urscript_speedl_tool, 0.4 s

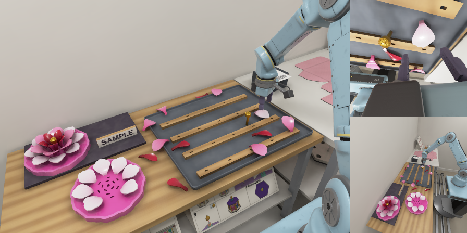R 283 531 762, 0 100 -5, 64 4 76, 60. Base. Camera 615, -5 59 81, 100 8 0

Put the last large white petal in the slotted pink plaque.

speedl(in_tool([-0.006, 0.020, 0.029, -0.02, 0.02, -0.02]), a=5)
rq_move(43)
set_base([0.000, 0.000, 0.000])
